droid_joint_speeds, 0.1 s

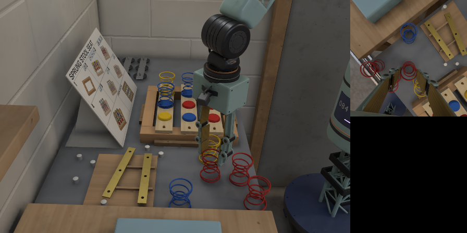R joints -16 44 98 0 38 -12, 805 225 956, 0 0 -100, 47 -88 0, 59. Torso joints 171. Base. Camera 1137 931 1575, -24 -80 -55, -96 28 2

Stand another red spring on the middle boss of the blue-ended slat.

[0.01, -0.17, -0.07, 0.00, 0.24, -0.01, 0.68, 0.000, 0.000, 0.000, 0.00]
